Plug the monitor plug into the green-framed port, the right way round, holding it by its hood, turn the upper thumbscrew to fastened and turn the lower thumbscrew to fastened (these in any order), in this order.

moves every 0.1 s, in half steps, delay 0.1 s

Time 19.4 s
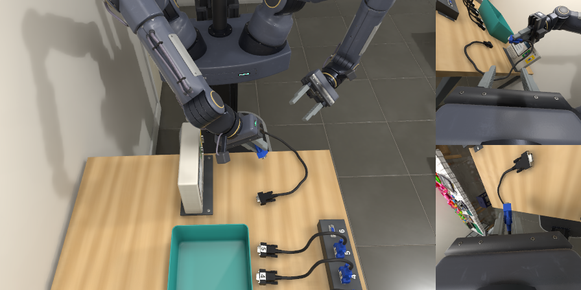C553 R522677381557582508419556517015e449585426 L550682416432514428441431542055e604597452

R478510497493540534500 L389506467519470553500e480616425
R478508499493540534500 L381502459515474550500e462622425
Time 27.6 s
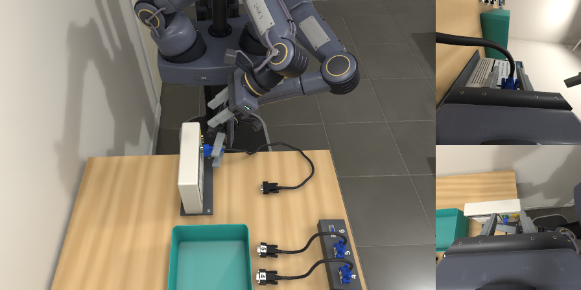C553 R490650388429570500500500600050e510589460 L492682377475500403501400500040e577651423

L501498538
L499488524
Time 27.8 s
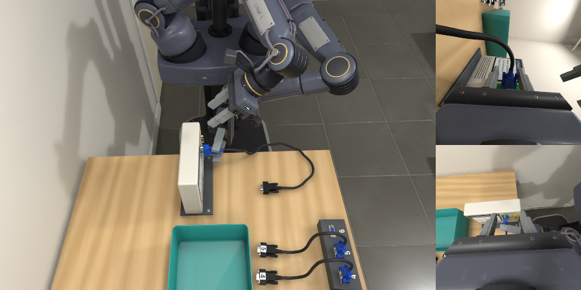C553 R490650388429570500500500600050e510589460 L492682380475500403501400499040e577652423

L498476506
L498480484
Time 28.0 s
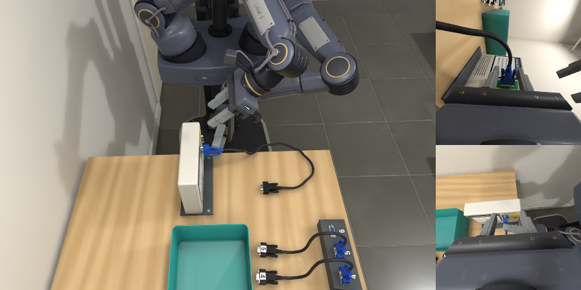C553 R490650388429570500500500600050e510589460 L492680382475500403501400499040e577652424

L497490470
L497490462
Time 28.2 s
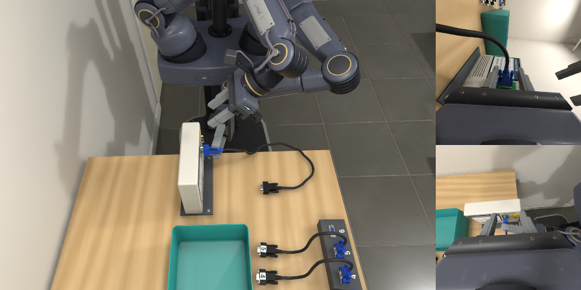C553 R490650388429570500500500600050e510589460 L492680378475501403500400499042e578650423

L497490462
L497490462
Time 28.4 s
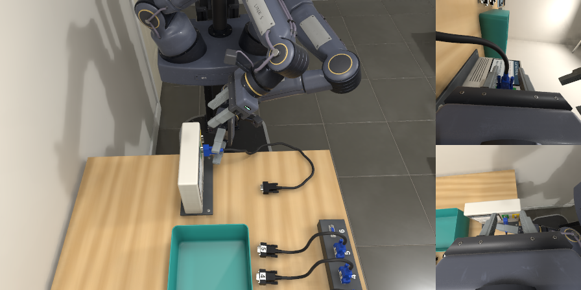C553 R490650388429570500500500600050e510589460 L492680376475501403500400499042e578650423

L499492458e494484496
L499502468e490494496
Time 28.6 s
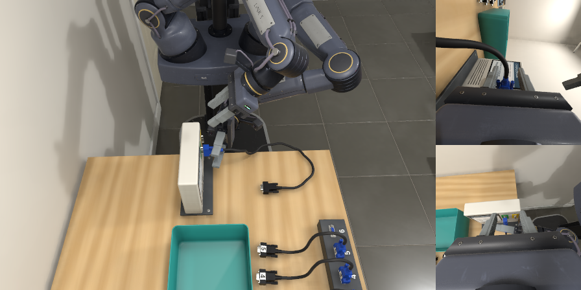C553 R490650388429570500500500600050e510589460 L492680372474501403500400499042e578649423

L498514488e494512500
L498516512e498516502
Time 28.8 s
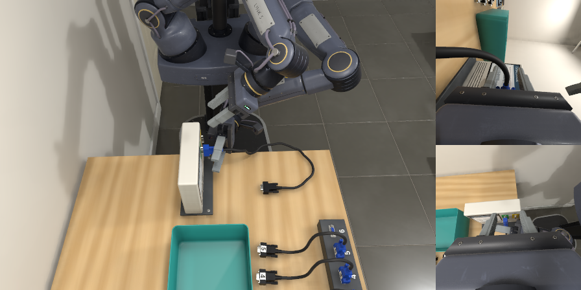C553 R490650388429570500500500600050e510589460 L491681369475500403501400500040e577649423

L499508534
L499500540
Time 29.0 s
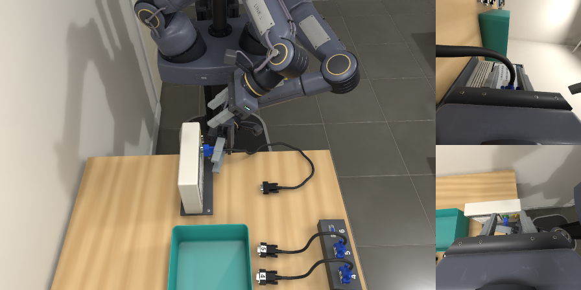C553 R490650387429570500500500600050e510589460 L491682371475500403501400500040e577650423

L501500540
L501500538
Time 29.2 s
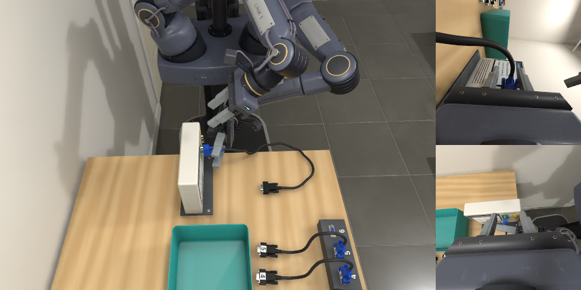C553 R490650388429570500500500600050e510589460 L492682376475500403501400500040e577651423

L499498536
L497494526
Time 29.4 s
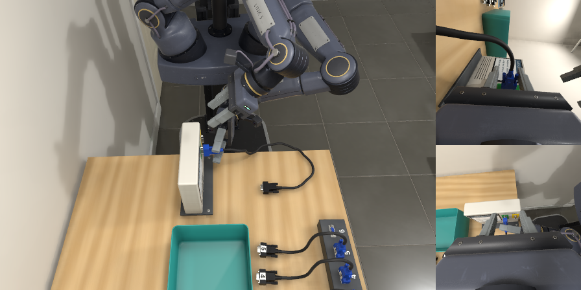C553 R490650388429570500500500600050e510589460 L492682380475500403501400499040e577652423

L498488514
hold
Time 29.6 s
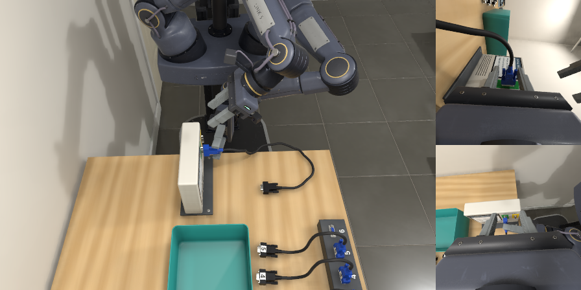C553 R490650388429570500500500600050e510589460 L492681382475500403501400499040e577652424

L500494504
hold
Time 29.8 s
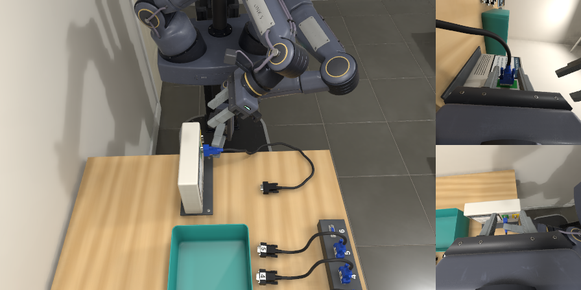C553 R490650388429570500500500600050e510589460 L492681382475500403501400499040e577652424

L498498502
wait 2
L498492498
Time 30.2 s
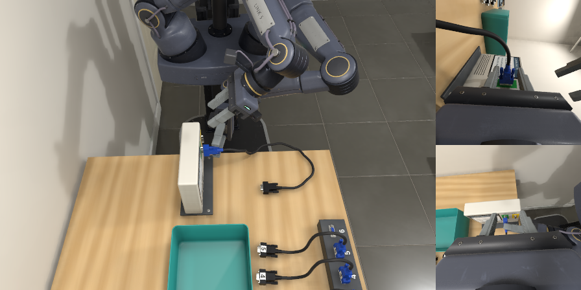C553 R490650388429570500500500600050e510589460 L492680382475500403501400499040e577652424

L498486494
L498488486
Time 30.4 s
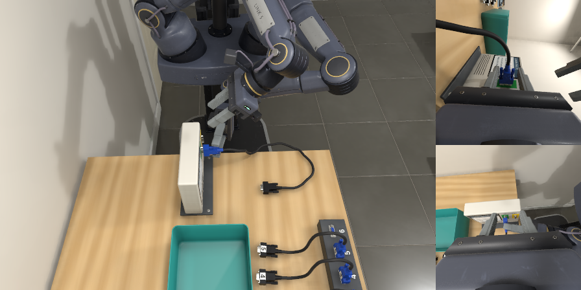C553 R490650388429570500500500600050e510589460 L492680382475501403500400499041e577651423

L499488474
L499488466
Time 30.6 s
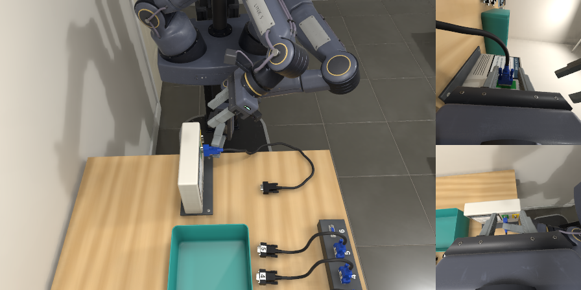C553 R490650388429570500500500600050e510589460 L492680381475502403500400498041e578651423

L499488464
L499488464
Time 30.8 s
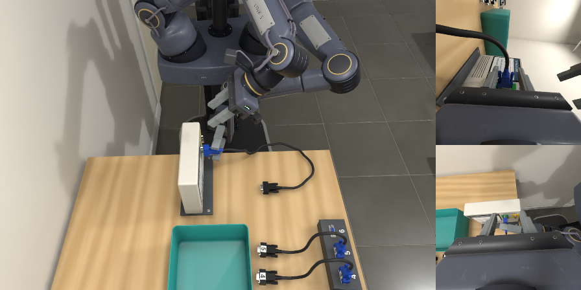C553 R490650388429570500500500600050e510589460 L492680379475502403500400498042e578650423

L501490466
L501502476
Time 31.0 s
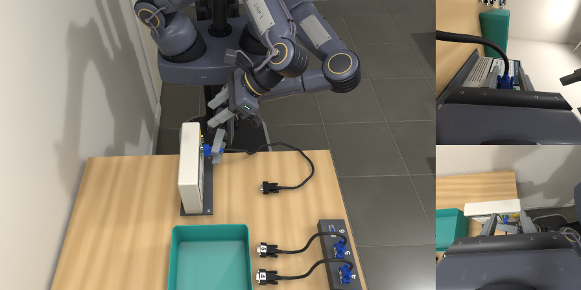C553 R490650388429570500500500600050e510589460 L491680375475502403500400498042e578650423

L498514490
L498516510
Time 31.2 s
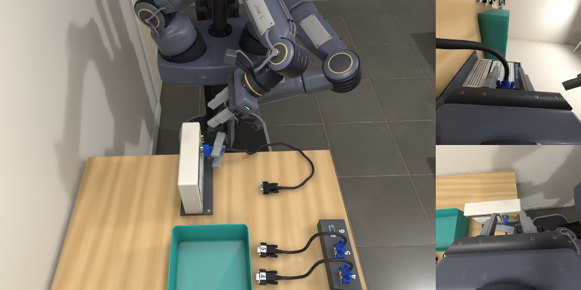C553 R490650388429570500500500600050e510589460 L492680372475500403501400499040e578650423

L499506526
L499500532
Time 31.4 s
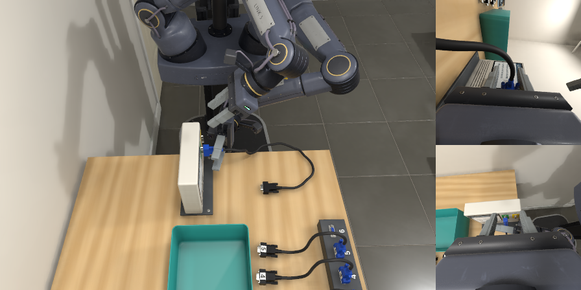C553 R490650388429570500500500600050e510589460 L492682374475500403501400500040e577652424

L499500532
L499500532
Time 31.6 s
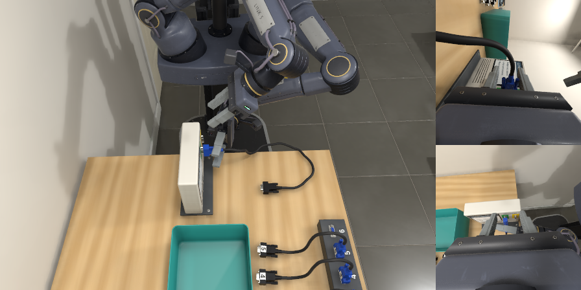C553 R490650388429570500500500600050e510589460 L492682376475500403501400500040e578652424

L499500530
L499494520
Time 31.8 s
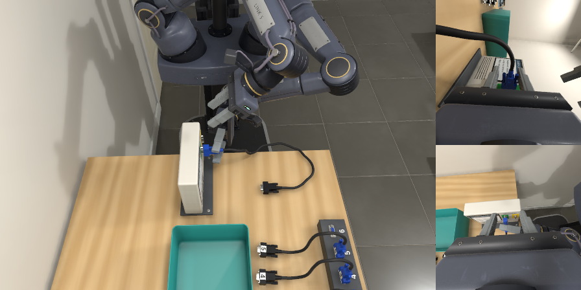C553 R490650388429570500500500600050e510589460 L492682380475500403501400499040e577653424

L498488512
L498488506e496488496
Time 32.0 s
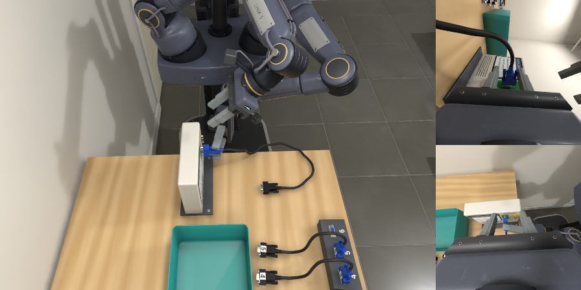C553 R490650388429570500500500600050e510589460 L492682382475501403501400499040e577653424

L498494504
hold
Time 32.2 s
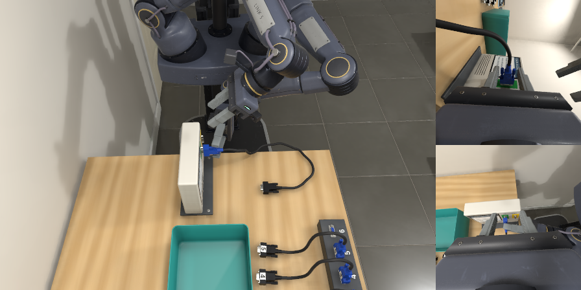C553 R490650388429570500500500600050e510589460 L492681382475500403501400500040e577652423

hold
L504498514500500500530
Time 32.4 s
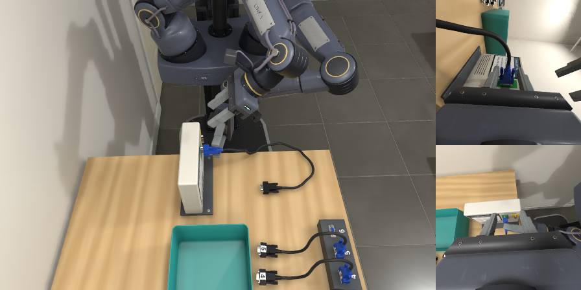C553 R490650388429570500500500600050e510589460 L492681382475500403501400499040e577652423

L507498528500502500500
L515494540498510500500
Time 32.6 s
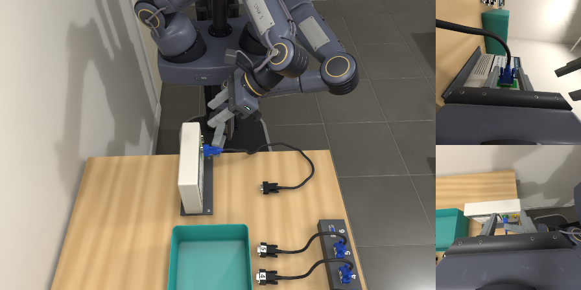C553 R490650388429570500500500600050e510589460 L492681383475500403501400499040e577652424

L521490549498518500500
L525488551500522500500
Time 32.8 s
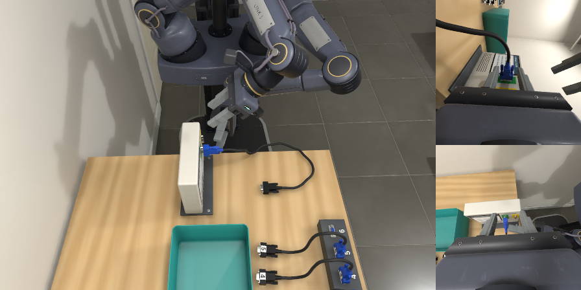C553 R490650388429570500500500600050e510589460 L494680388472500404501400500047e580651424

L523490549500522500500
L515492534500516500500
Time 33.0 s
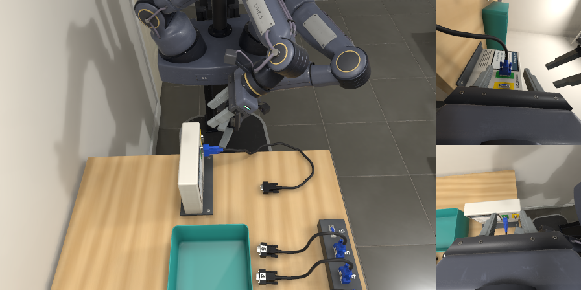C553 R490650388429570500500500600050e510589460 L497679393464500407501400500070e586648427

L505496518500510500500
L502498506
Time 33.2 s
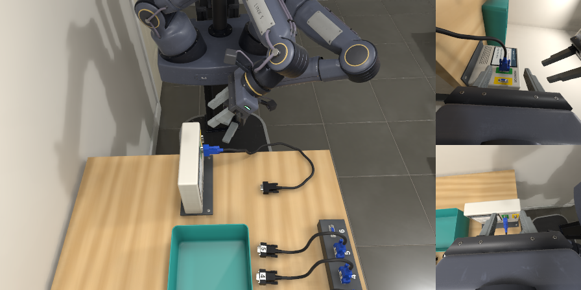C553 R490650388429570500500500600050e510589460 L499678397458500409501400500070e591645429

hold
L498498502
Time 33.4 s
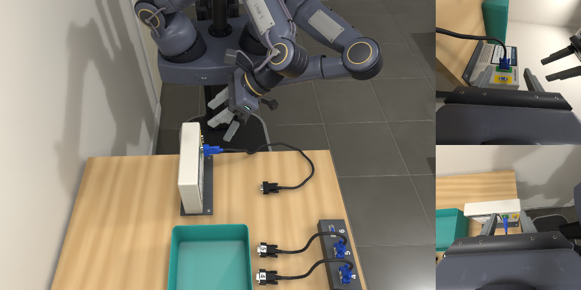C553 R490650388429570500500500600050e510589460 L499678398456500410501400499070e592644429

hold
L496498500500498500470
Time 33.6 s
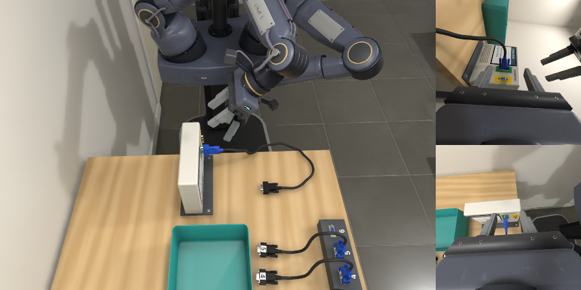C553 R490650388429570500500500600050e510589460 L499678398457500410501400500070e592644429

L490502488500494500500
L483506473500488498500
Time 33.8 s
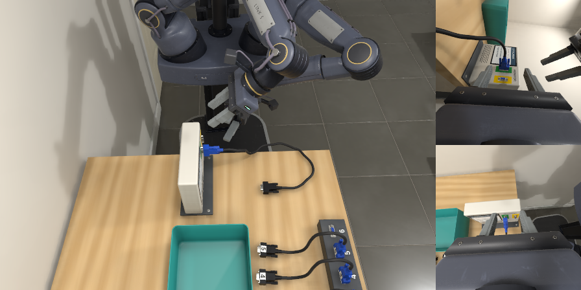C553 R490650388429570500500500600050e510589460 L499678397458500409501400499070e591645429

L475510459500478498500
L469512447500472500500
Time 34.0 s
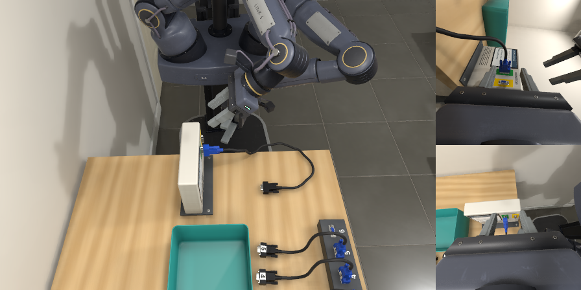C553 R490650388429570500500500600050e510589460 L496679392466500406500400500040e585649426

L474510439500480500500
L482504433500490500500
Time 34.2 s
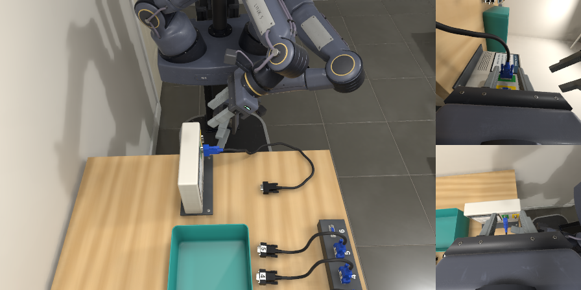C553 R490650388429570500500500600050e510589460 L493681387472500404501400499040e581651425

L490500430
L494498434
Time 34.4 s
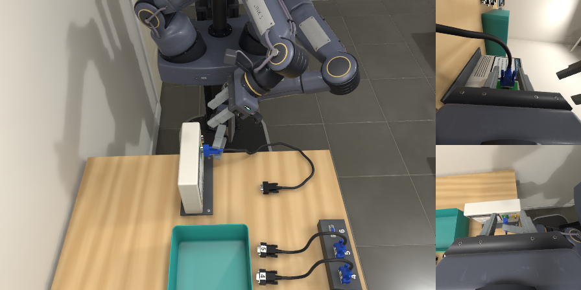C553 R490650388429570500500500600050e510589460 L492681377475500403501400500040e578652424

L499498452
L501498470
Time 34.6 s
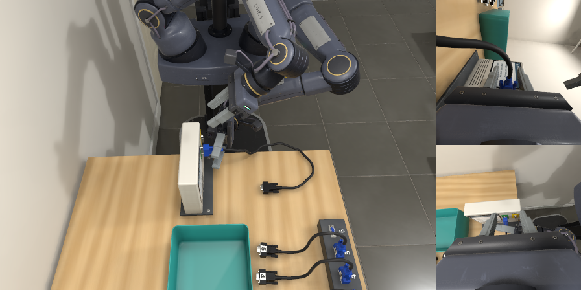C553 R490650388429570500500500600050e510589460 L492681372475500403501400500040e577651423

L500504486
L498510500
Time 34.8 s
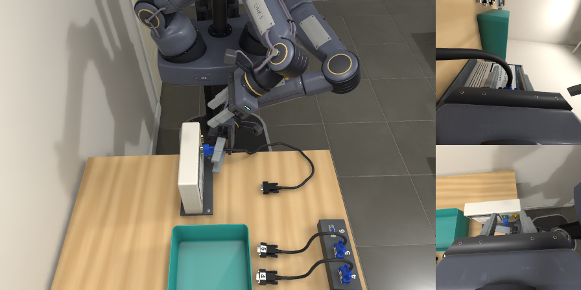C553 R490650388429570500500500600050e510589460 L492681369475500403501400500040e578650423

L497510518
L499504532
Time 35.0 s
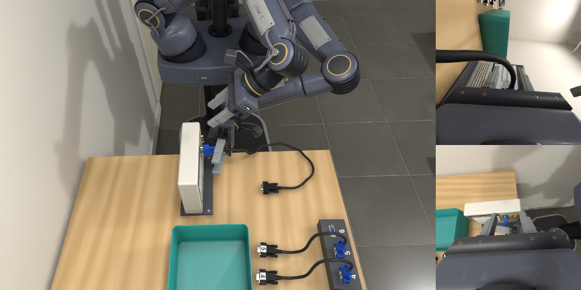C553 R490650388429570500500500600050e510589460 L492682370475500403501400500041e578651423

L499504542
L499504542e496506500
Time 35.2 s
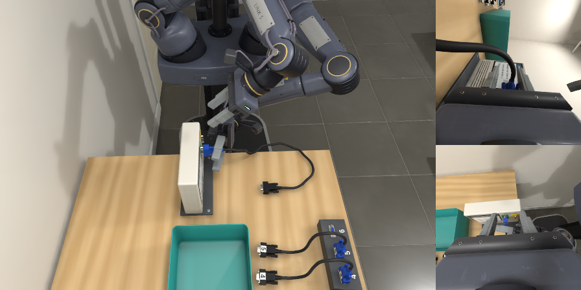C553 R490650388429570500500500600050e510589460 L492682373475500403501400500041e578652424

L499504540
L499502538
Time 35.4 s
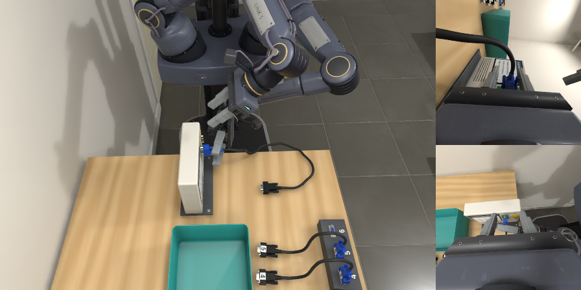C553 R490650388429570500500500600050e510589460 L492682377475500403501400500041e577652424

L499496528
L500492508
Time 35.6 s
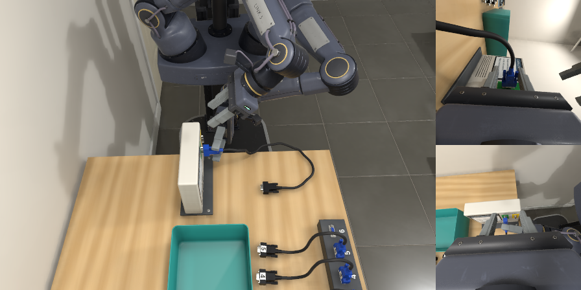C553 R490650388429570500500500600050e510589460 L492682381475500403501400500040e577653424

L501490478
L499494456
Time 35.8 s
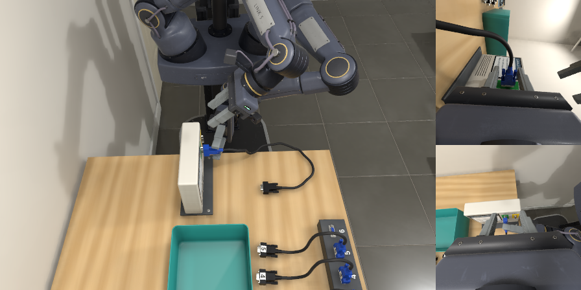C553 R490650388429570500500500600050e510589460 L492681380475500403501400499040e577653424

L497498448
L497500448
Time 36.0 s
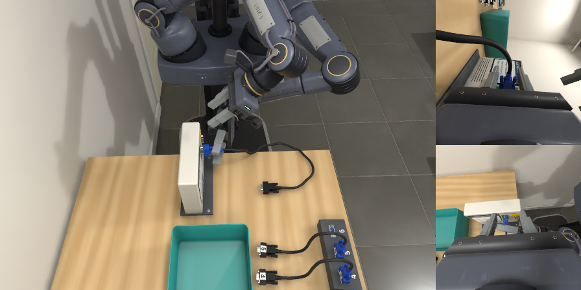C553 R490650388429570500500500600050e510589460 L492681373475500403501400500040e578651423

L499504470
L498510496
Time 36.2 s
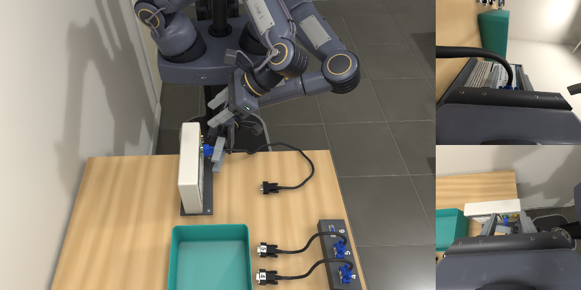C553 R490650388429570500500500600050e510589460 L492682369475500403501400500040e578650423

L499508518
L499504534
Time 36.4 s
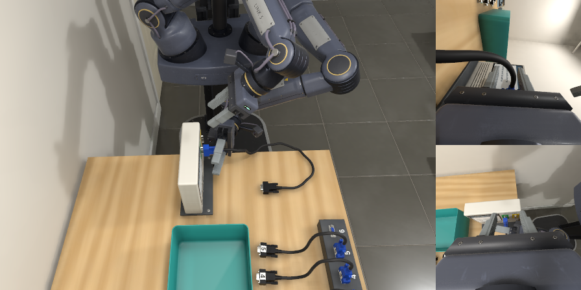C553 R490650388429570500500500600050e510589460 L492682369475500403501400500041e577651423

L499504544
L499504544
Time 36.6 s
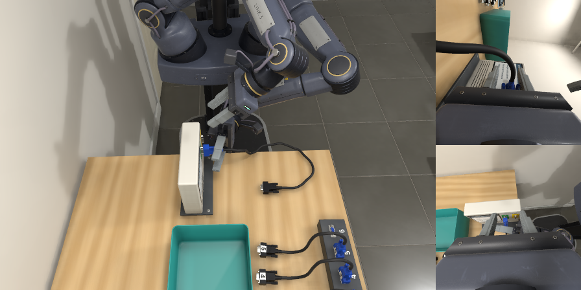C553 R490650388429570500500500600050e510589460 L492682373475500403501400499041e578651424

L499504546
L499502544
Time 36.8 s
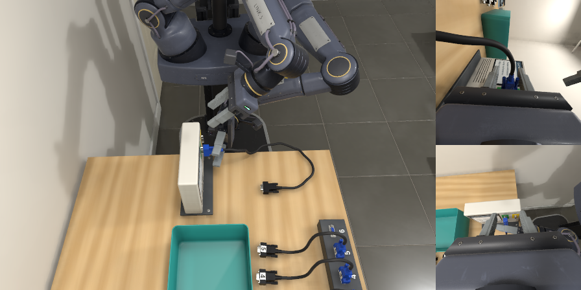C553 R490650388429570500500500600050e510589460 L492682377475500403501400499041e578652424

L497496532
L497492518
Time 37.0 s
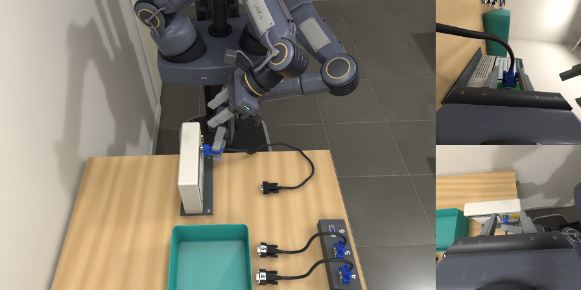C553 R490650388429570500500500600050e510589460 L492682381475501403501400499040e578653424

L498492510
L500494504
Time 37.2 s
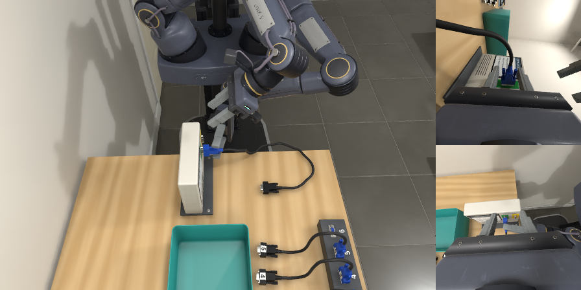C553 R490650388429570500500500600050e510589460 L492681382475501403501400499040e578653424

hold
hold
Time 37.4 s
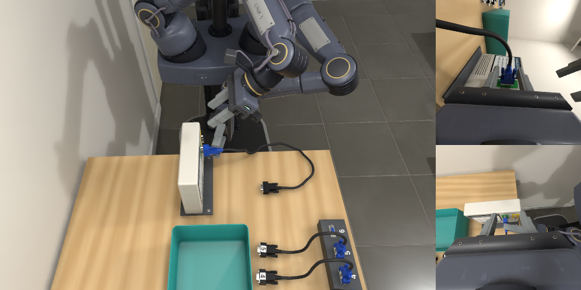C553 R490650388429570500500500600050e510589460 L492681382475500403501400499040e578653424

hold
L502498514500500500530
L507498528500502500500e504498502
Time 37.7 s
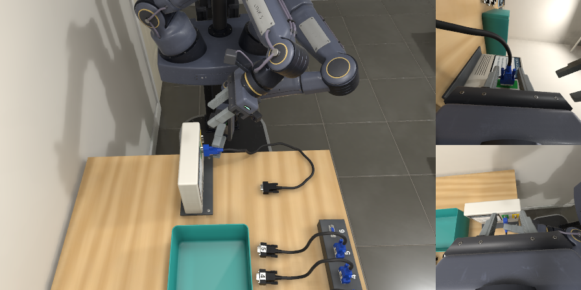C553 R490650388429570500500500600050e510589460 L492681382475500403501400500040e578653424

L515496542498510500500e522486507
L521492549498518500500
